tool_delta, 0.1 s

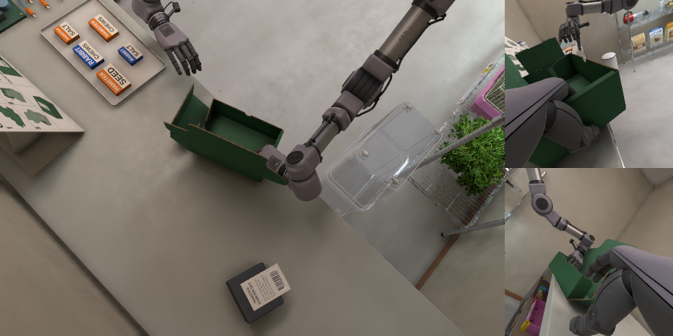R -56 1028 647, 41 73 -54, 44 -68 -59, 67, tips 15 6 124, 24 88 126, 5 88 125, -14 88 122, -37 88 109. L 200 1093 383, 7 96 29, 80 12 -59, 3, tips 18 -38 123, 21 -58 125, 5 -55 124, -11 -52 119, -30 -59 109. Base. Camera 1961, 13 95 30, 99 -13 0

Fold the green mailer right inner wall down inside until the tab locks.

R502499500500500500501t500500500i500500500m500500500r500500500l500499500 L504500511504502488497t502471485i499517493m500506497r500499500l499500500 B500500500
